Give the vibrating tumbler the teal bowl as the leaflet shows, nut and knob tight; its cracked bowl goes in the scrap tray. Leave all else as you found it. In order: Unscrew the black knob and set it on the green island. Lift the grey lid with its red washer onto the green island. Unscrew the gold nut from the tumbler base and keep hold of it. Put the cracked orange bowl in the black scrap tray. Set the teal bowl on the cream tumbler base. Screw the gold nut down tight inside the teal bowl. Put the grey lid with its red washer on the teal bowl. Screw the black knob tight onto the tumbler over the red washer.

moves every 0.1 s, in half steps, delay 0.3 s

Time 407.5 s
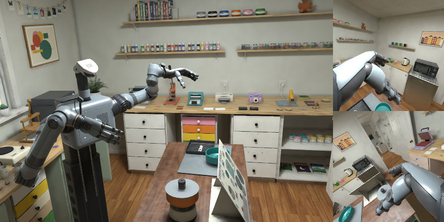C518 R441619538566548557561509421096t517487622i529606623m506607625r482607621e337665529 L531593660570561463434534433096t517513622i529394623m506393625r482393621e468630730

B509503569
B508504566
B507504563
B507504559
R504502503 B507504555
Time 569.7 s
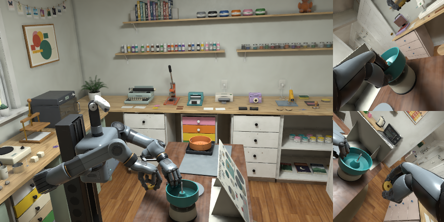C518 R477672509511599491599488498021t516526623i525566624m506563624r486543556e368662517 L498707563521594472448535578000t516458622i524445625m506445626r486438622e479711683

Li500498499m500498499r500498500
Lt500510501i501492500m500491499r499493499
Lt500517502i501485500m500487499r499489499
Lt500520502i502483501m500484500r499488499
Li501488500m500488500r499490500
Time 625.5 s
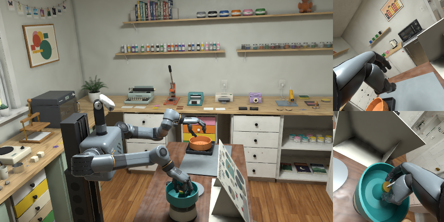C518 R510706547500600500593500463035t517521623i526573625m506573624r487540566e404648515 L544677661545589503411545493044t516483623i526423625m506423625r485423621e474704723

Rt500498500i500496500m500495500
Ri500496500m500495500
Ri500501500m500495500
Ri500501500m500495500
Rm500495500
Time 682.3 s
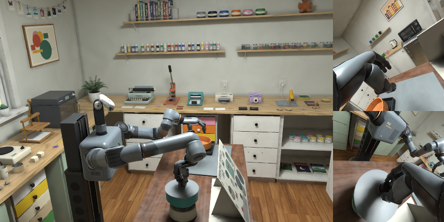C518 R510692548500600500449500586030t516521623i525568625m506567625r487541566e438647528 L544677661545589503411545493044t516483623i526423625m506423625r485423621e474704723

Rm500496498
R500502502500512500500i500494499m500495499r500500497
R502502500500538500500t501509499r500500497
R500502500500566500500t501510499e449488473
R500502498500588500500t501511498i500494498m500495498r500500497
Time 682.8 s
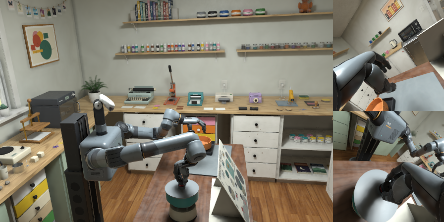C518 R510692547500600500449500586027t516523623i525568624m506567624r487541564e438647528 L544677661545589503411545493044t516483623i526423625m506423625r485423621e474704723

R500504498500600502500t501512498i499493499m500494498
R500504498500606502500t502513497i499492498r500501497e404494467
R500504498502606500500
R500504498502606500500r500501498
R500504498500602500500r500501499
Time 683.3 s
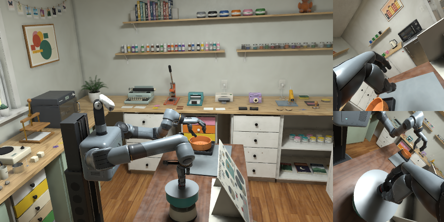C518 R510692547499600499510501599026t516524623i525568624m506566624r487541559e424646521 L544677661545589503411545493044t516483623i526423625m506423625r485423621e474704723

R500504498500600500500
R498506498500598500500
R498504498498598500500e474504497
R498504498498598500500
R498504498498602500500
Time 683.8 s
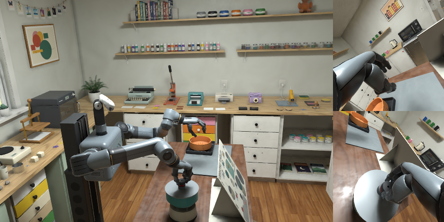C518 R510691547499600500587501550026t517524623i525568625m506566624r487542557e403648515 L544677661545589503411545493044t516483623i526423625m506423625r485423621e474704723

R498504498498604502500
R498502498498606502500e555458524
R498502498498606502500
R498502500498606502500
R498502500500606502500e580454551
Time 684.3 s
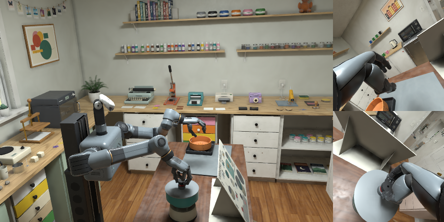C518 R510691547499600501592501461026t517524623i525568625m506566624r486542557e404646515 L544677661545589503411545493044t516483623i526423625m506423625r485423621e474704723

R498502500500604500500
R498500500498604502500e577468561
R498502500500606502500e572474562
R498502502500602502500t500514497e561472569
R498502502500586502500e547470569
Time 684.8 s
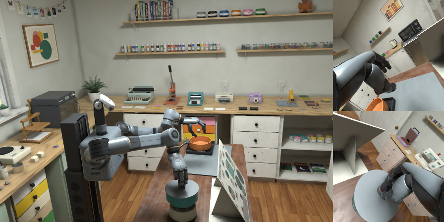C518 R510692547500600501519501402026t517523623i525567624m506565624r486542557e424635527 L544677661545589503411545493044t516483623i526423625m506423625r485423621e474704723

R498500502500568500500
R498500500500540500500
hold
hold
hold
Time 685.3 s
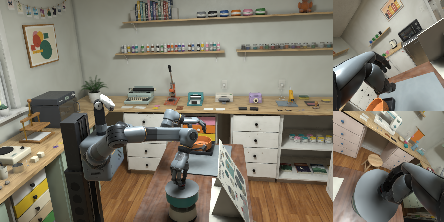C518 R510692547500600500438500421026t516523623i525567624m506565624r486542557e439629543 L544677661545589503411545493044t516483623i526423625m506423625r485423621e474704723

R498502502500496500500t501507499i500497499m500498499
R498502502500492500500t500499500i500499500m500499500
R498500500500480500500i500501500m500501500
R500500500500464498500t499499500i500502500m500502500e477488489
R500502500500434498500t500499500i500502500m500503500
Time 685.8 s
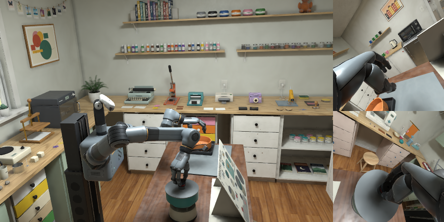C518 R510692547500600500434500425027t516522623i525567624m506565624r486542557e440629544 L544677661545589503411545493044t516483623i526423625m506423625r485423621e474704723

R500502500500408498500t500498500i500503500m500503500
R500502500500396498500t500496500i500505500m500508500r500499504e427506444
R500502498500392498500t500496500m500507500r500499505
R500504498500392500500t501500500m500504500r500499505
R500502500500394498500m500501500r500499505e417540439
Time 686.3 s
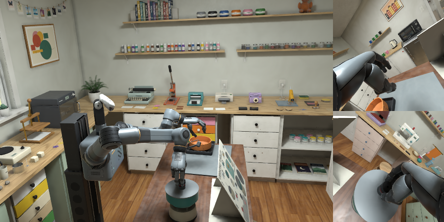C518 R510691547500600501485501401033t516519624i526571624m506569624r486542557e432628537 L544677661545589503411545493044t516483623i526423625m506423625r485423621e474704723

R502504500500394498500r500499505e419556441
R502504500500392498500
R502504498500390498500
R502502500502392498500
R502502500502398498500
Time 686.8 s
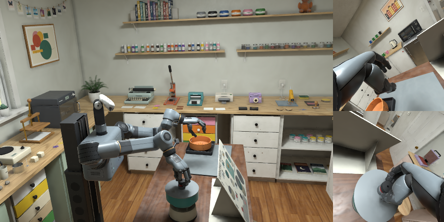C518 R510692547499600500575501434039t517519624i526574624m506575624r487540566e411637521 L544677661545589503411545493044t516483623i526423625m506423625r485423621e474704723

R502502500502404498500
R504502501502406498500
R504502499502406498500
R502500500502404498500
R502500502502398498500e563490510
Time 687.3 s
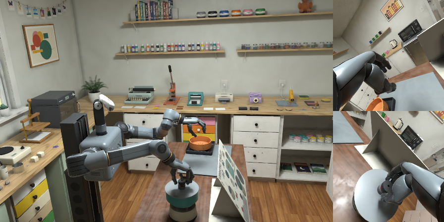C518 R510692547499600499598502522039t517519624i526574624m506575624r487540566e400648515 L544677661545589503411545493044t516483623i526423625m506423625r485423621e474704723

R501500504502392500500
R501502504502392500500
R503500504502392500500
R501500504502390500500
R499500504500398502500e593504545
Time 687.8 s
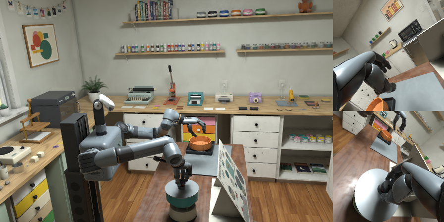C518 R510692547500600499541501591039t517519624i526574624m506575624r487540566e412646517 L544677660545589503411545493044t516483623i526423625m506423625r485423621e474704723

R499502504500416502500
R499500504500442502500
R500502502500472502500
hold
hold
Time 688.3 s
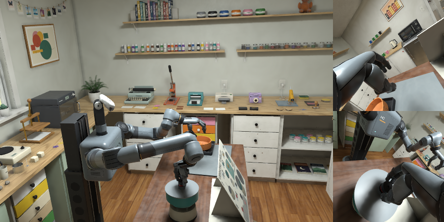C518 R510692547500600500456500590039t517519624i526574624m506575624r487540566e435647526 L544677661545589503411545493044t516483623i526423625m506423625r485423621e474704723

R500502502500500500500
Rt500505500i500496500m500495500
hold
Rt500505500i500496500m500495500
Rt500499500i500496500m500495500
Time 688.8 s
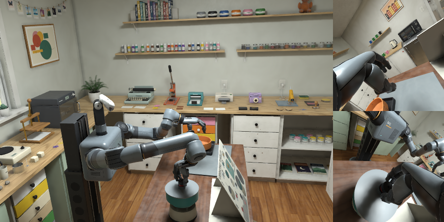C518 R510692547500600500449500586039t517519624i526574624m506574624r487540566e438648528 L544677661545589503411545493044t516483623i526423625m506423625r485423621e474704723

Ri500496500m500495500
Ri500496500m500501500
Rt500504500i500499500m500499500
Rt500509499i500499500m500498499r500500498
Rt500508499r500500497
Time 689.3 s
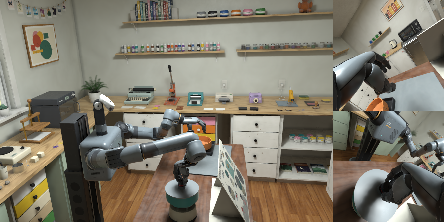C518 R510692548500600500449500586030t517520624i525568625m506567625r487540566e438648528 L544677661545589503411545493044t516483623i526423625m506423625r485423621e474704723

Rt500505499i500498499
R500502502500512500500t501505499m500497499r500500497
R500504500500538500500t501507499i500497499r500500497e472488486
R500502500500564500500
R500502500500588500500t501508499i500496500m500496499r500500497
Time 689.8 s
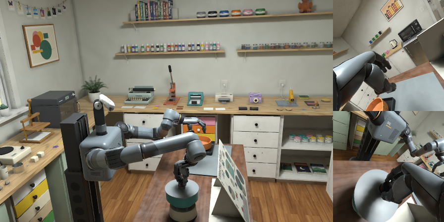C518 R510692547500600500450500587029t517523624i525568625m506568625r487540564e438648528 L544677661545589503411545493044t516483623i526423625m506423625r485423621e474704723

R500504498502600500500t501509498i500496499
R500504498502604500500i500495499m500495498r500501497e406492467
R502504498502606502500t501510498i500494499m500494498
R502504498500606500500
R500504498500604500500r500501499
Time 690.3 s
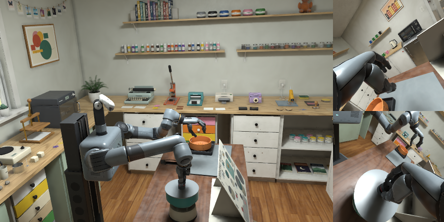C518 R510692547500600499520501598028t517524624i525569625m506568625r487540559e423646520 L544677661545589503411545493044t516483623i526423625m506423625r485423621e474704723

R500504498500600500500
R500506498500598500500
R501504496500596500500
R501504496500596500500
R498504498498602502500e517480508
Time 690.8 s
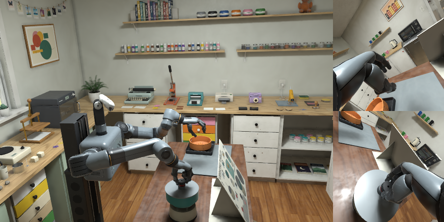C518 R510691547499600500591501541027t517524623i525568625m506567624r487542557e403648514 L544677661545589503411545493044t516483623i526423625m506423625r485423621e474704723

R498504498498604502500
R498502498500608502500
R498502498500606500500
R498502498498606502500e579454541
R498502498498606502500
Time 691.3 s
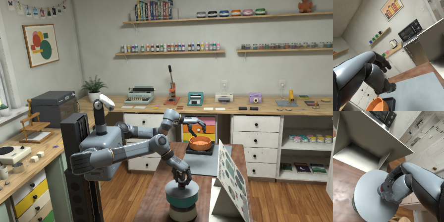C518 R510691547499600501588501452027t517524624i525568625m506567624r487542557e404646515 L544677661545589503411545493044t516483623i526423625m506423625r485423621e474704723

R498502500500606502500
R496502499500606502500t499511498m500496499r500501499e577470559
R498502500500604502500e570466568
R498502502500602502500e560458579
R498502502500588502500e547468569
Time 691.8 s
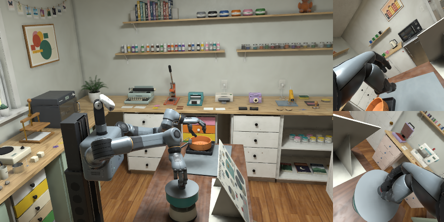C518 R510692547500600501509501400027t518523624i525568625m506567624r487542557e424636526 L544677661545589503411545493044t516483623i526423625m506423625r485423621e474704723

R498502502500568502500e535478555
R498502502500540500500
hold
hold
Rt501509498i500497499m500497499
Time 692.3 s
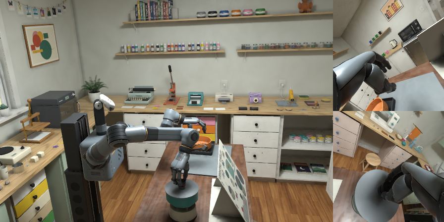C518 R510692547500600500435500424028t516523624i525567625m506567625r486543556e439629543 L544677660545589503411545493044t516483623i526423625m506423625r485423621e474704723

R498502500500492500500t500503500i500499500m500499500
R498502500500480500500t500499500i500501500m500501500
R498502500500464500500t500499500i500501500e477490489
R498502500500438498500t499499500i500502500m500502500
R498502500500414498500t499498500i500503500m500503500
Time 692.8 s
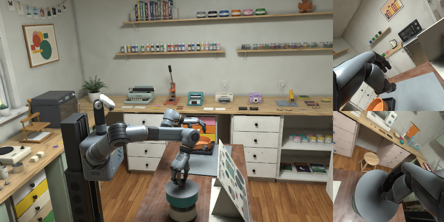C518 R510692547500600500436500423029t516522624i525568625m506567625r486543556e440628545 L544677661545589503411545493044t516483623i526423625m506423625r485423621e474704723

R498500500500402498500t500496500i501506500m500507500r500499502e432502449
R500502500500400498500t500498500r500499505
R502504500500400498500t501500500r500499505
R502502500500402498500m500501500r500499505e426548432
R502502500500402498500r500499505
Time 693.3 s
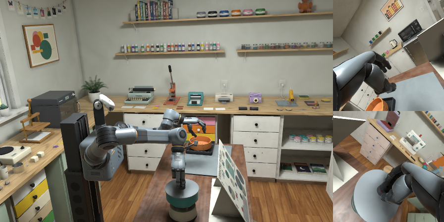C518 R509692547500600500499500400038t516518624i526573625m506573625r486542557e429627536 L544677661545589503411545493044t516483623i526423625m506423625r485423621e474704723

R502502498500402498500r500499505
R502502500500402498500
R502502500500400498500
R502504500502402498500
R502504500502402498500
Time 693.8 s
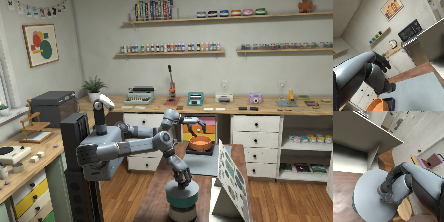C518 R510692547499600500579501438039t517519624i526575625m506575625r487541566e410639520 L544677661545589503411545493044t516483623i526423625m506423625r485423621e474704723

R502502500502402498500
R504500501502406498500
R504500501502406498500
R504500503500406498500
R502500502502414498500
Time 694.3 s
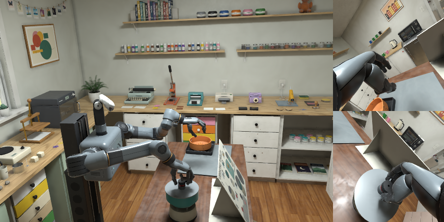C518 R510692547499600500597502523039t517519624i526575625m506575625r487541566e400648514 L544677660545589503411545493044t516483623i526423625m506423625r485423621e474704723

R502500502502426498500
R502500502502454498500
R502500502502482500500
hold
hold
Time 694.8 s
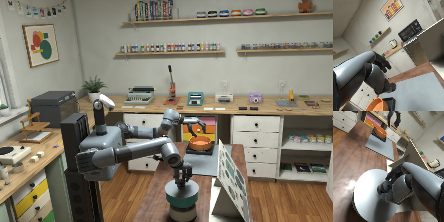C518 R510692547500600500555500583039t517519624i526575625m506575625r487541566e410645517 L544677661545589503411545493044t516483623i526423625m506423625r485423621e474704723

Rt500503500i500498500m500498500
Rt500506500i500495500m500495500
Rm500495500
R500502502t500506500i500495500m500495500
Rt500500499i500495500m500495500
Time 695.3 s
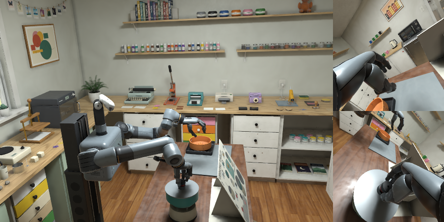C518 R510692547500600500552500585037t517520624i526574625m506574625r487541566e412645517 L544677661545589503411545493044t516483623i526423625m506423625r485423621e474704723

Ri500499500m500495500
Rt501504499i500498499m500499499
Rt501517497i499493498m500495498r500500498
Rt502525494i499490498m500492497r500500497
Ri499490498m500492497
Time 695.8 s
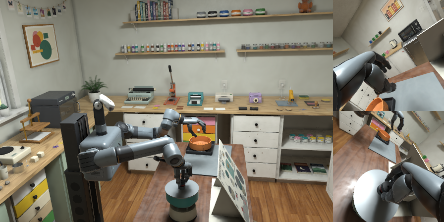C518 R510692547500600500552500585030t516521624i526569625m506567625r487541566e412645517 L544677661545589503411545493044t516483623i526423625m506423625r485423621e474704723

R502502502500502500500r500500497
R502502502500522500500t503521494i499489497m500491496r500500497e482494500
R502502502500548502500t504523494
R500502500498566502500i499489497m500491497r500500497
R500502500498574500500
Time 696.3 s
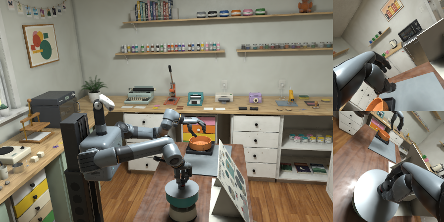C518 R510692547499600500554500584026t516524623i525568625m506567624r487541563e412645517 L544677660545589503411545493044t516483623i526423625m506423625r485423621e474704723

R500502500500576500500t503525492i499487496m500490496r500501497
R500502500500576500500t504528491i499486496m500488496
R502502500500574500500t504529490i499485496m500488495r500501498
R502502500500568500500r500501498
R502500500500544500500t504528491i499486496
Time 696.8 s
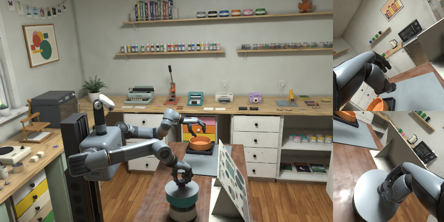C518 R510692547499600500593501537026t516525624i525568625m506567624r487541558e401647515 L544677661545589503411545493044t516483623i526423625m506423625r485423621e474704723

R502500500500518500500t505525492i499487496m500490496r500501499
R502500500500504500500t505522494i499489497m500491497
Rt505525492i499488496m500490496
R502500500500502500500t505530490i499485496m500488495
R502500500500514500500
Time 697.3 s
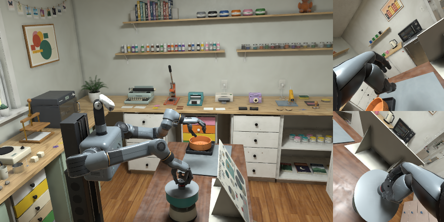C518 R510692547500600501600500498026t515525624i525568625m506566624r486543556e400648514 L544677661545589503411545493044t516483623i526423625m506423625r485423621e474704723

R502500498500528500500e505488505
R502500498500536500500t506529490
R500500498498538500500
R500500498498540500500
R502500498500538502500
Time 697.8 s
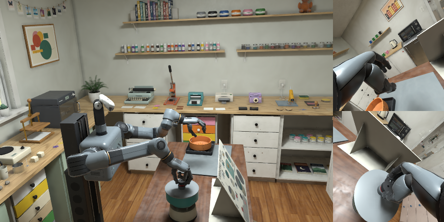C518 R510692547500600501599500485025t515525624i525568625m506566624r486543556e400648515 L544677661545589503411545493044t516483623i526423625m506423625r485423621e474704723

R502500498500526500500
R502500498500512500500
R500500498
hold
hold
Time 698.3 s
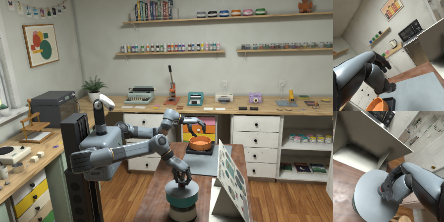C518 R510692547500600500591500458026t515524624i525567625m506566624r486543556e404645516 L544677661545589503411545493044t516483623i526423625m506423625r485423621e474704723

R500500498500514500500
R500500498500530500500
R500500498500538502500t508530490
R500500498500540502500e526474518
R500500498500540502500
R498500498498538500500
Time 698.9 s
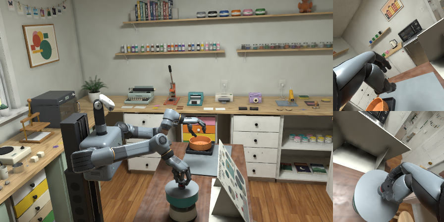C518 R510692547500600501586500449026t515524624i525568625m506566624r486543556e406644516 L544677661545589503411545493044t516483623i526423625m506423625r485423621e474704723

R498500498498528500500
hold
hold
R498500498502516502500
R498500498502532502500
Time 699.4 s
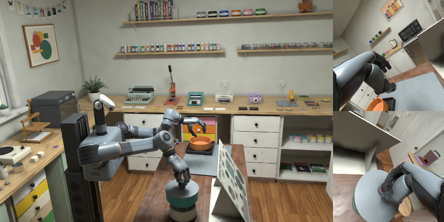C518 R510692547501600500566500425026t514524624i525567625m506567624r486543556e412639520 L544677661545589503411545493044t516483623i526423625m506423625r485423621e474704723

R498500498500538502500
R498500498498536500500t510530489
R496498497500524500500
hold
hold
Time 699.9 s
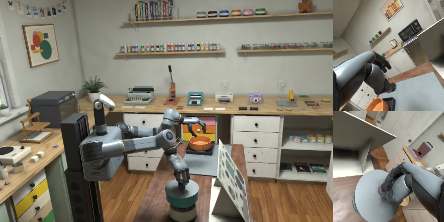C518 R510692548500600501552501415026t514524624i525567625m506567624r486543556e416637523 L544677661545589503411545493044t516483623i526423625m506423625r485423621e474704723

hold
R495500495500500502500t506522494i499490497m500489496
R495500495500496502500t502508499i500497499m500496499
R495500495500484500500t500499500i500501500m500501500
R496500497500468500500t500499500i500501500e472506486
